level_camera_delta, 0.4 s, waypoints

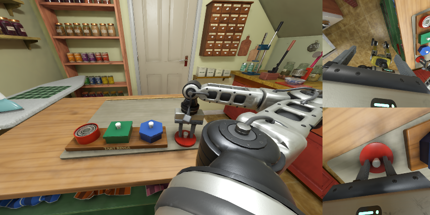R 111 346 362, -1 100 -5, -100 0 10, 38. L -367 -70 -70, 0 100 0, 51 0 86, 110. Base. Head -59 30. Camera 386, 0 49 87, 100 0 0

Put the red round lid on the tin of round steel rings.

R500500500500500500477 L500500500 B500500500 E500500
